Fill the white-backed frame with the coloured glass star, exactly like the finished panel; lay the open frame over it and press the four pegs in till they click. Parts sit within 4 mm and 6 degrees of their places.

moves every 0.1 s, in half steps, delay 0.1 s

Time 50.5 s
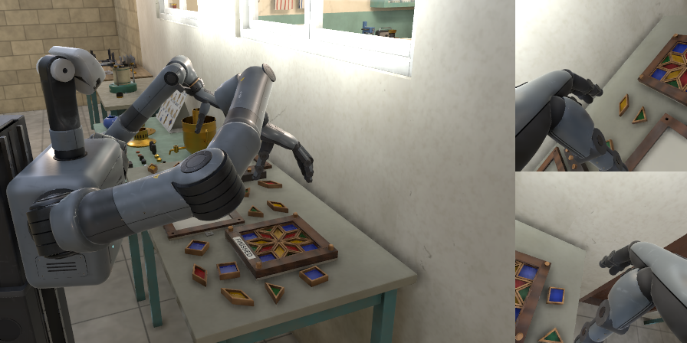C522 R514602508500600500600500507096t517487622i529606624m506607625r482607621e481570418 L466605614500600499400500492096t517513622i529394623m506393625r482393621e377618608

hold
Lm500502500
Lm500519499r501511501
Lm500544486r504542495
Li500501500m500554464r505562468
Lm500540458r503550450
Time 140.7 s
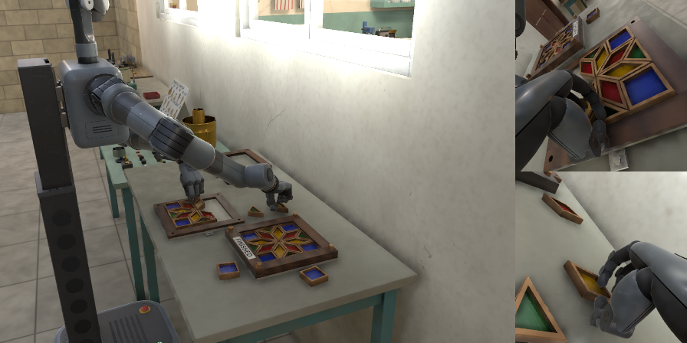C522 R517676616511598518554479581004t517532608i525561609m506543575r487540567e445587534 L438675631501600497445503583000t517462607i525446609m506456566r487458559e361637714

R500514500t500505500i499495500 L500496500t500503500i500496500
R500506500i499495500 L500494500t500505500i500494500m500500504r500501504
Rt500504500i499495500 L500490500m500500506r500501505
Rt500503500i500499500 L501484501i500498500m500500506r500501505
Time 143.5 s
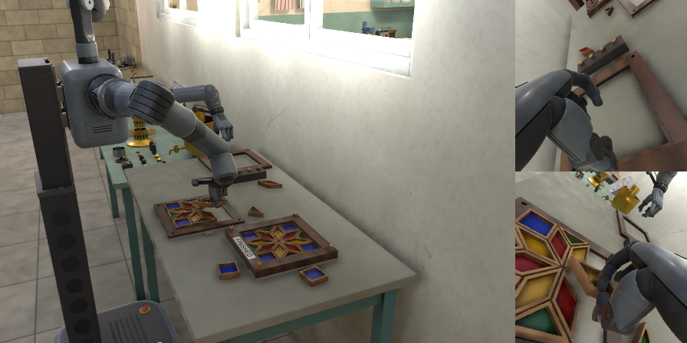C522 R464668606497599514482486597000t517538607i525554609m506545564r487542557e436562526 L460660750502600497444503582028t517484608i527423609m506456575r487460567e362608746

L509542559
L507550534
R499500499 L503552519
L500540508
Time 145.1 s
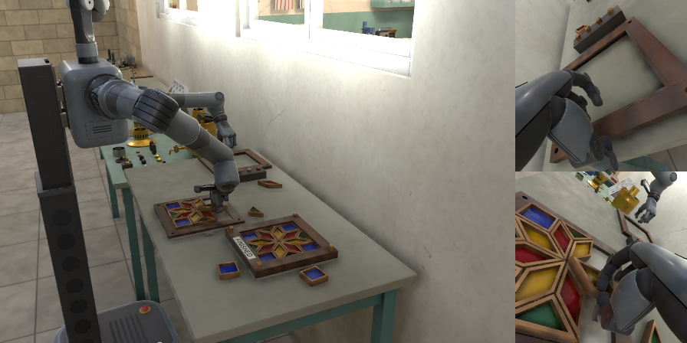C522 R464673607495599516482483597000t517538607i525554609m506545564r487542557e438567527 L462673762502600498443503582028t517484608i527423609m506456575r487460567e375607742

R499512499
R501514499
R501514499
R500508500
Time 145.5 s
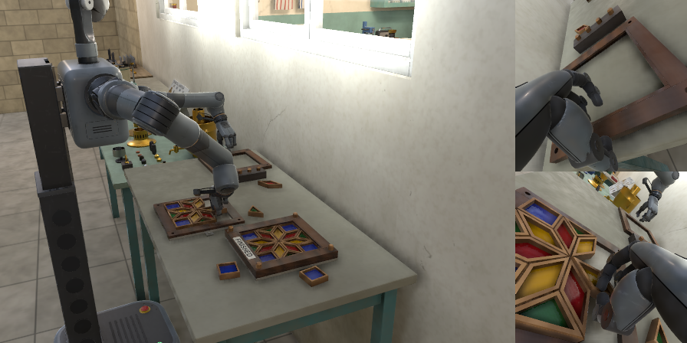C522 R464677606495599516482483597000t517538607i525554609m506545564r487542557e439569527 L462673762502600498443503582028t517484608i527423609m506456575r487460567e375607742

hold
R500500500
hold
Rt501505498i500495498r500501500
Rt500502499i500498499
R500502500t500499500i500501500r500499500
Ri500502500r500499500
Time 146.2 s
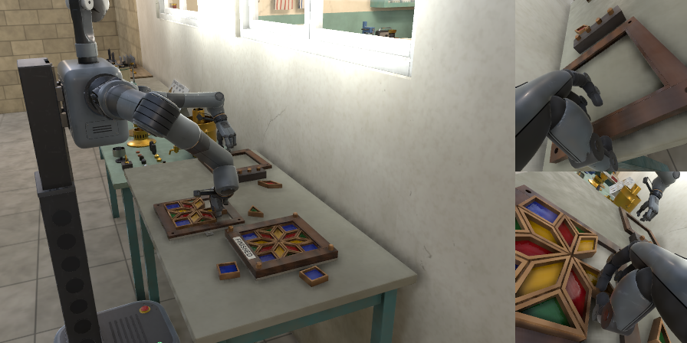C522 R464677606495599516482483597000t517537608i525554608m506545564r487542557e439570527 L462673762502600498443503582028t517484608i527423609m506456575r487460567e375607742

R500500500t500498500i500503500
R500498500t500497500i500503500
R500494500t500496500i500505500
R500490500
R501484501m500499504r500499504
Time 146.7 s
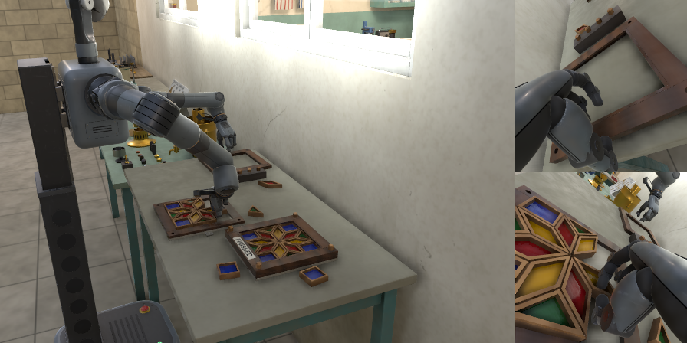C522 R464676606495599516482483597001t517534608i525558608m506545564r487542557e439569527 L462673762502600498443503582028t517484608i527423609m506456575r487460567e375607742

R506472510500502500500m500499507r500499505
R518460524500504500500m500499507r500498506
R543464548500508500500m500500506r500500506
R561476572500512500500r500500504
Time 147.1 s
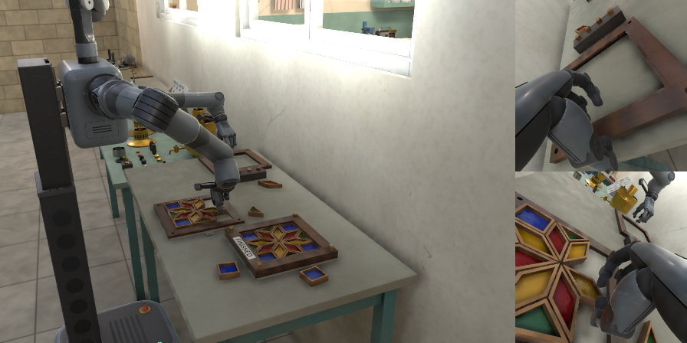C522 R466671609495599516483484597003t517532608i525560609m506543570r487540562e438566527 L462673762502600498443503582028t517484608i527423609m506456575r487460567e375607742

R571490586501516499500m500501503
R575496591501518499500r500500501
R577498592503516497500e554540554
R574500589503516497500e553532560
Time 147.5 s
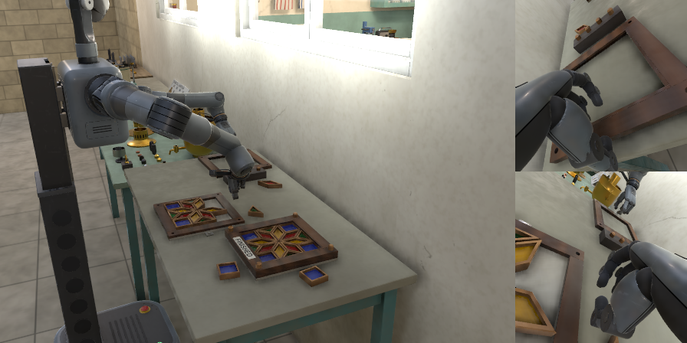C522 R480668626497599517494483598003t517532608i525560609m506544575r487540566e447574533 L462673762502600498443503582028t517484608i527423609m506456575r487460567e375607742

R575500591502518496500
R575500591500518497500
R576500588503516497500
R574502586503516497500e538524576
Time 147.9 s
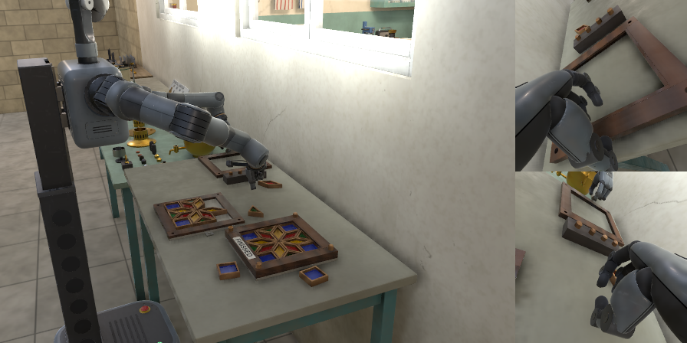C522 R498667648500598518507482598004t517532608i525560609m506544575r487540566e459583551 L462673762502600498443503582028t517484608i527423609m506456575r487460567e375607742

R566506578503514497500e532520576
R556512566503512497500
R540524545501510499500
R525532526
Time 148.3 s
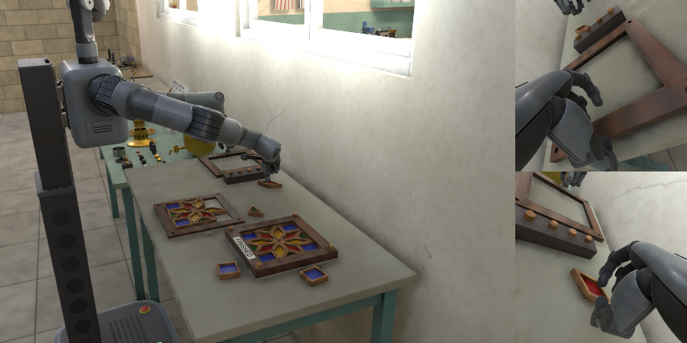C522 R510669663502598520515480597004t517532608i525560609m506544575r487540566e464587563 L462673762502600498443503582028t517484608i527423609m506456575r487460567e375607742

R512522511
hold
hold
hold
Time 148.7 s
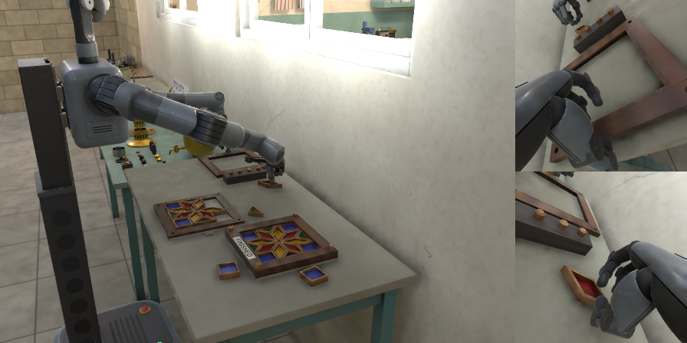C522 R514673667503598520517480596004t517532608i525560609m506544575r487540566e465591569 L462673762502600498443503582028t517484608i527423609m506456575r487460567e375607742

R501516499500502497500
R501530499
R499532499
R500524500t501503500i500498500
